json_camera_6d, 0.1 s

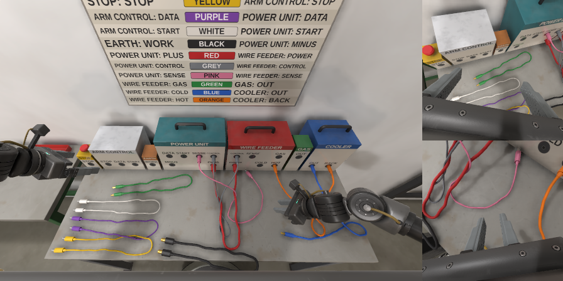R 264 254 710, -39 30 87, 61 -62 49, 26. L -415 71 591, 28 12 95, 88 37 -30, 110. Base. Head 0 51. Camera 820, 0 -62 -78
{"right": {"position": [0.264, 0.254, 0.710], "rotation": [-0.685, -0.726, -0.056, 0.615, -0.618, 0.490], "gripper": 0.026}, "left": {"position": [-0.415, 0.071, 0.591], "rotation": [0.394, -0.919, 0.002, 0.877, 0.375, -0.301], "gripper": 0.110}, "base": [0.000, 0.000, 0.000], "head": [-0.001, 0.897]}

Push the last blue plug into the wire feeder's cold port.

{"right": {"position": [0.289, 0.285, 0.696], "rotation": [-0.763, -0.631, -0.140, 0.468, -0.689, 0.553], "gripper": 0.026}, "left": {"position": [-0.416, 0.070, 0.591], "rotation": [0.394, -0.919, 0.003, 0.877, 0.375, -0.301], "gripper": 0.110}, "base": [0.000, 0.000, 0.000], "head": [-0.001, 0.896]}
